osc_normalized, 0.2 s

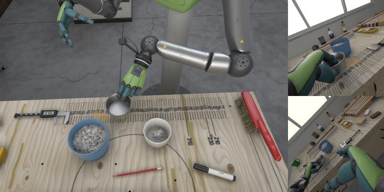R 528 -114 222, -9 92 -38, 96 -1 -26, 96, tips 15 -12 123, 21 106 124, 4 106 125, -13 107 122, -28 104 102. L 575 139 69, 46 -12 -88, -82 -44 -36, 0, tips 15 -45 121, 23 -58 125, 6 -55 123, -10 -43 56, -22 -42 51. Camera 852 516 696, -43 -40 -81, -66 75 -3

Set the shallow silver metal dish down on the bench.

[0.000, 0.000, 0.000, 0.000, 0.000, 0.000, -1.00, 0.000, 0.000, 0.000, 0.000, 0.000, 0.000, 0.000, 0.000, 0.000, 0.000, 0.000, 0.000, 0.000, 0.000, 0.000, -0.001, -0.015, -0.129, 0.014, -0.013, 0.001, 1.00, 0.000, 0.000, 0.000, -0.003, 0.003, -0.010, 0.000, 0.000, 0.000, 0.000, 0.000, 0.000, 0.000, 0.000, 0.000]
